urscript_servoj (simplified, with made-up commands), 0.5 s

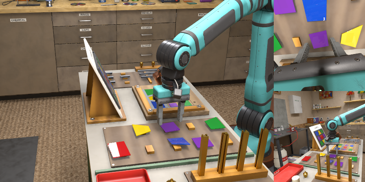R joints -15 4 105 0 71 113, 658 159 30, -1 0 -100, 99 -15 -1, 62. Camera 1216 969 571, -43 -80 -41, -89 46 1
servoj([-0.2589, 0.0644, 1.8395, 0.0030, 1.2390, 1.9797])
rq_move(112)

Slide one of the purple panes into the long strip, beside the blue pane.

servoj([-0.2579, 0.0716, 1.8670, 0.0029, 1.2041, 1.9787])
